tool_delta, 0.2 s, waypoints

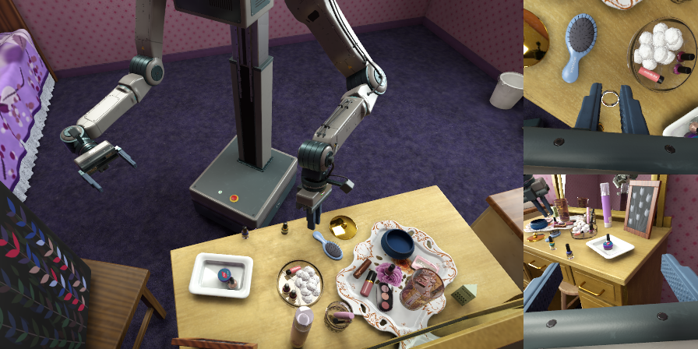R -437 714 596, 77 10 -63, -64 0 -77, 106. L 137 766 464, 6 94 -34, -60 -24 -77, 18. Camera 1655, -1 77 64, 100 1 0

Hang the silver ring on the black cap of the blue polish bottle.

R500500500500500500500 L444535495507489516482
